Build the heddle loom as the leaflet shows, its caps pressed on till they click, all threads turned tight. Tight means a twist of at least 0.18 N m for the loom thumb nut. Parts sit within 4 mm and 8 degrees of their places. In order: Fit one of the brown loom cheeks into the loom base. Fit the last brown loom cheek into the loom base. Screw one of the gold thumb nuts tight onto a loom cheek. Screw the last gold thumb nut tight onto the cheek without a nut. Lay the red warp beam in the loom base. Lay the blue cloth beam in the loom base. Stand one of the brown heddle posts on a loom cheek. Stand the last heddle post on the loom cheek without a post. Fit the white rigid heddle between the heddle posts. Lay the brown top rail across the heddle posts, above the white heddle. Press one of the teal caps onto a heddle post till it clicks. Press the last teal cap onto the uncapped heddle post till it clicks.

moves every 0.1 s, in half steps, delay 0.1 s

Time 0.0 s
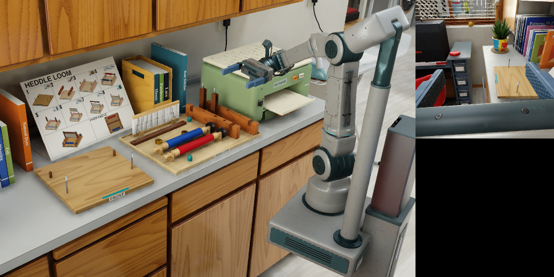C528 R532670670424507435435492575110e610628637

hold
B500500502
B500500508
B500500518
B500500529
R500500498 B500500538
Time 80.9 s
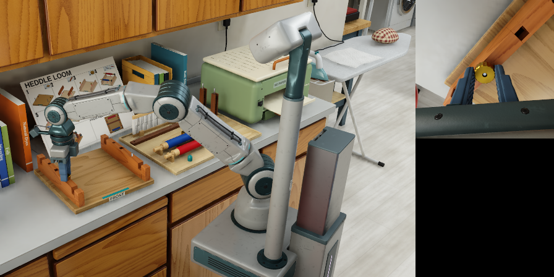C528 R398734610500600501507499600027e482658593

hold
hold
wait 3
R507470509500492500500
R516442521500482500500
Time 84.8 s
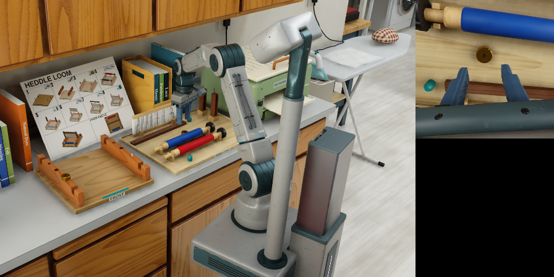C528 R488739725500600501445501417044e523647651

R502512500
R504532498
R506546498
R506548496
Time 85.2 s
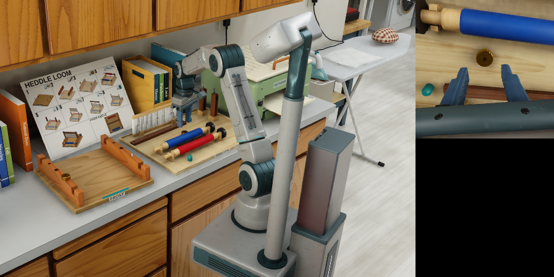C528 R489744724500600501444501417044e522648652

R504544496
R504538496
R504528498
R502512500
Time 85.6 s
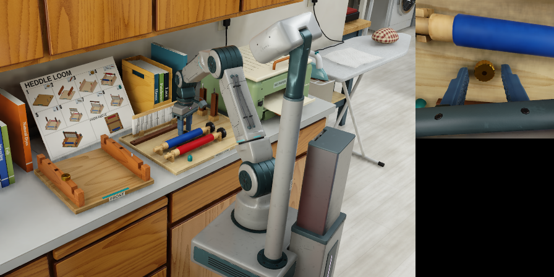C528 R490752724500600501445501417044e521650654

hold
hold
hold
R500500500498500500460
R500500500498500500460
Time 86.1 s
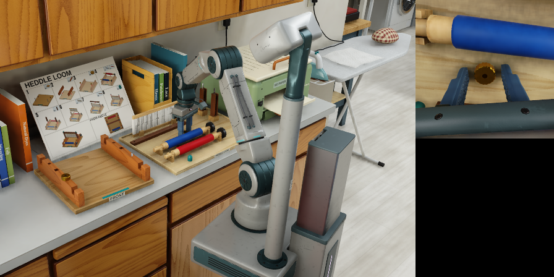C528 R490752724500600500445500417042e521650655

R500500500500500498460
R500500500500500498490
R500500500500500500490
R500500500500500500490
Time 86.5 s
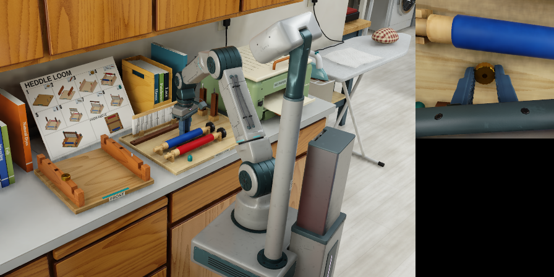C528 R490752724501600500444500417027e521650655

hold
hold
hold
hold
R483484491500480500500
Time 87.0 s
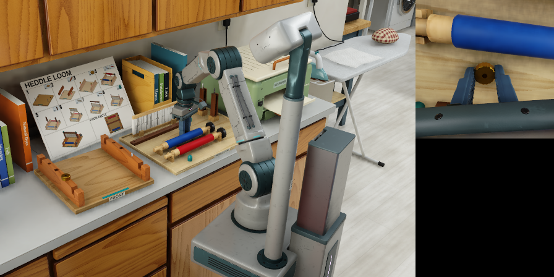C528 R490752724501600500444501417027e521650655

R464468481500456500500
R441464469500430500500
R430470458500412500500
R433476445500402500500
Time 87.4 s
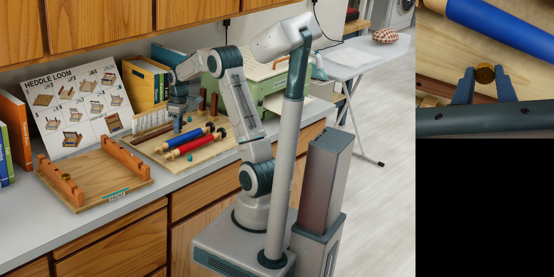C528 R479746718501600500486500401027e521648652

R442474435500400502500
R454474428500400502500
R457476423500400500500
R461476419500400500500
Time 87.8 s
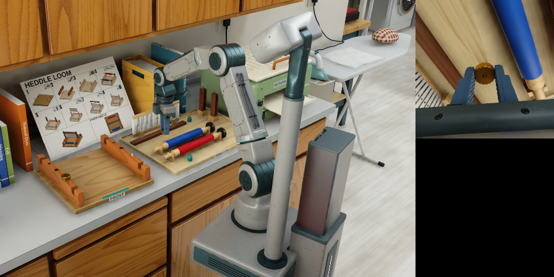C528 R469741704501600501555500416027e523644647

R463476417500400500500
R467474414500400500500
R467476414500400500500
R469476414500400500500
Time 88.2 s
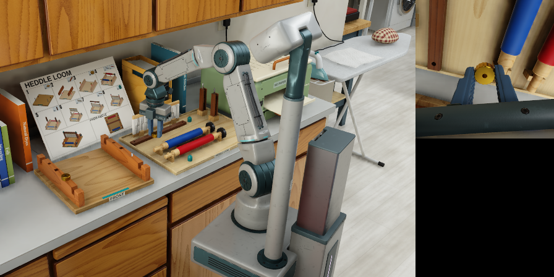C528 R461736686500600502596500474027e525640640

R471476412500400500500
R471476412500400498500
R471476412500400498500
R471478412498400500500
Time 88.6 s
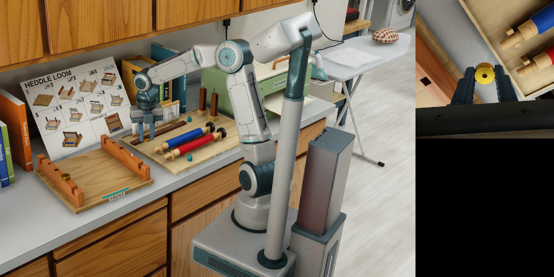C528 R455732668501600502590498544027e527637635

R473478412498402500500
R475482422500414500500
R481488437500432500500
R489494465500460500500
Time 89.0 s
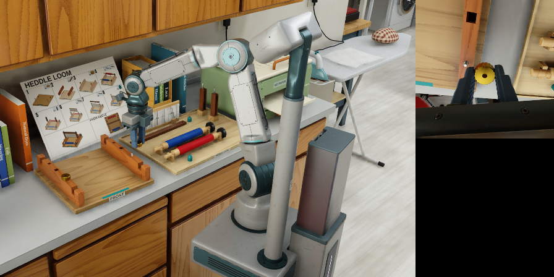C528 R450728652501600502548498587027e528635631

hold
R500500500498498500500
hold
hold
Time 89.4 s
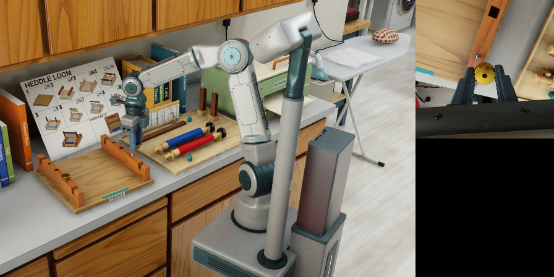C528 R450728651500600501542499591027e528636631

R486516497
R475532494
R479538494
R492530499
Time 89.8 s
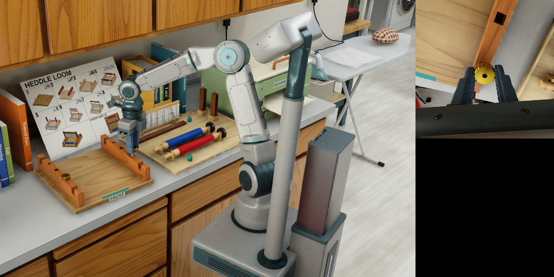C528 R446733650501600501542499591027e524638634

R502516500
hold
hold
R500502500500548500500
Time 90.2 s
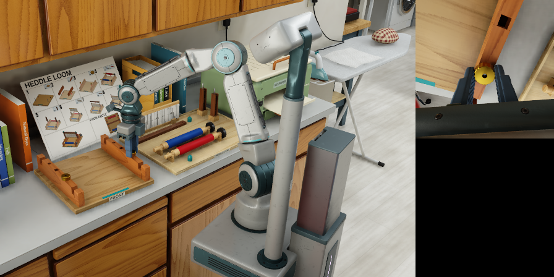C528 R446735650500600501542499591027e523638635

R500502500500598500500
R500502500500622500500
R500502500500624500500
R500502500500624500500
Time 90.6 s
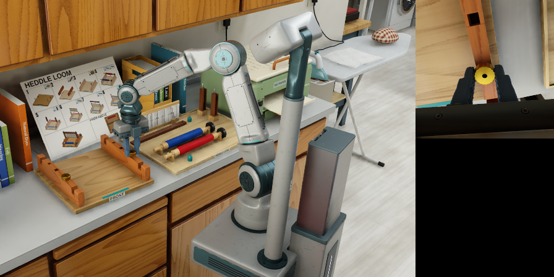C528 R446735650501600501593499537027e521637630

R500502500500626500500
R500502500500626500500
R502502500500626500500
R502502500500626502500
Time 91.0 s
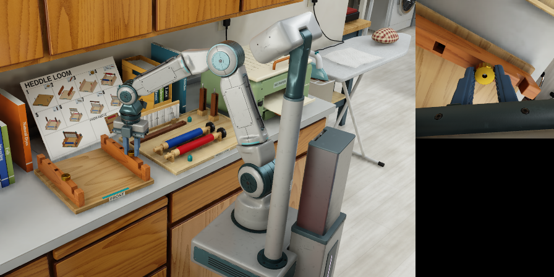C528 R446735650501600501587500452027e520636626

R502502500500624502500
R502502500500624500500
R502502500500626500500
R502502500500626500500
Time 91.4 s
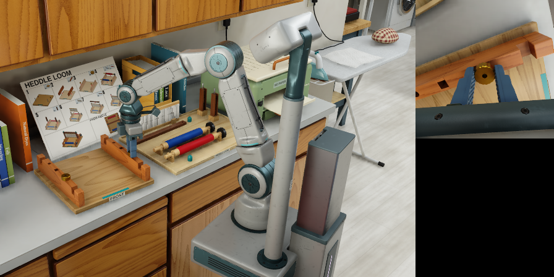C528 R446735650500600501519501402027e518636622

R502500500498626500500
R500500500498624500500
R500500500500624500500
R500500500500624502500
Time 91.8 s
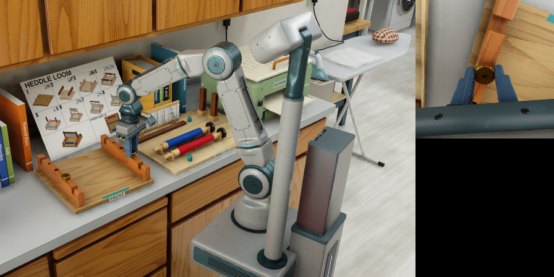C528 R446735650500600501436501423027e517636619

R500500500498624502500
R500500500498624502500
R500500500498624502500
R500500500500624502500
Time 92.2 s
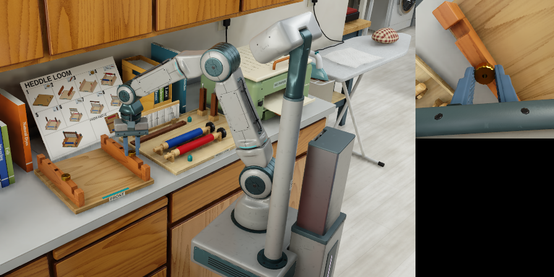C528 R446735650500600500400500501027e515636616

R500500500500624502500
R500500500500624502500
R500500500500624502500
R500500500500622502500
